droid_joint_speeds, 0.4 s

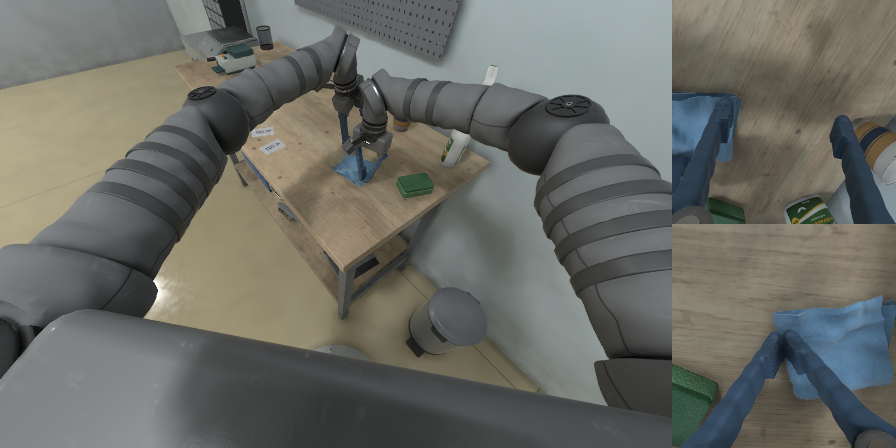R joints 94 3 -109 57 -103 91 -128, 637 7 916, 1 2 -100, 46 89 2, 0. L joints 88 8 -85 42 -122 83 76, 785 60 987, 34 -17 -93, 85 -38 38, 105. Camera 91 12 1416, 57 9 -82, 16 -99 0

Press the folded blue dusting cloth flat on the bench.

[-0.01, -0.01, 0.00, -0.01, 0.00, -0.01, 0.00, 1.00, 0.00, 0.01, 0.00, 0.00, 0.03, 0.04, -0.03, 0.15]
